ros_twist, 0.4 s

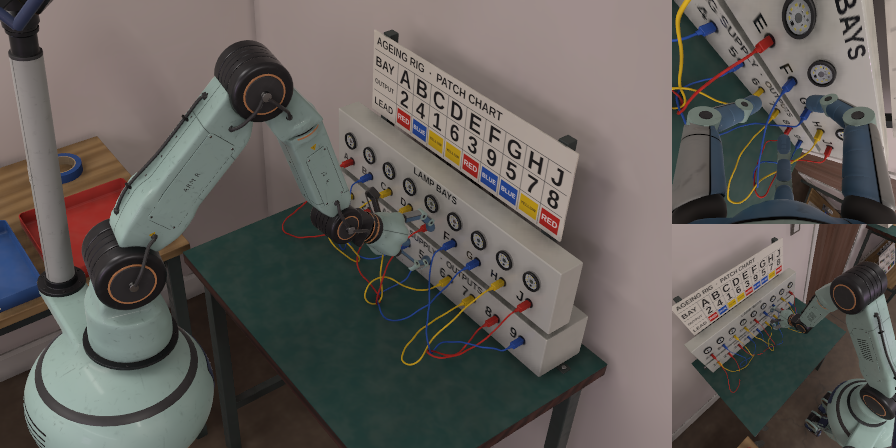R 576 -71 973, 80 -2 -59, 27 -87 40, 58, tips 0 -37 147, 32 18 147, -33 19 146. Base. Camera -317 -1074 2090, 44 64 -63, 82 -57 0

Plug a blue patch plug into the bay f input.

twist: {linear: {x: -0.157, y: 0.001, z: 0.141}, angular: {x: 0.01, y: -0.03, z: 0.00}}
gripper: {position: 0.060}
thumb: {thumb_x: 0.000, thumb_y: 0.000, thumb_z: 0.000}
index: {index_x: 0.002, index_y: 0.003, index_z: 0.000}
middle: {middle_x: 0.000, middle_y: 0.000, middle_z: 0.000}
cmd_vel: {linear: {x: 0.000, y: 0.000}, angular: {z: 0.000}}
